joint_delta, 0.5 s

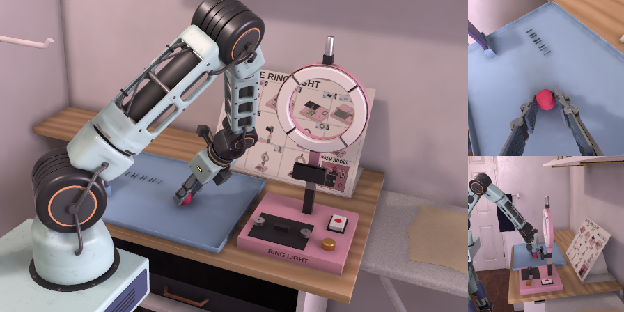R joints 44 44 34 115 25 30 -114, 495 35 33, 16 55 -82, 96 -28 0, 35. Torso joints 438. Base. Camera -559 -526 754, 82 34 -45, 41 -91 5

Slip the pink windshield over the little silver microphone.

R504473505502502521512465 B500500500
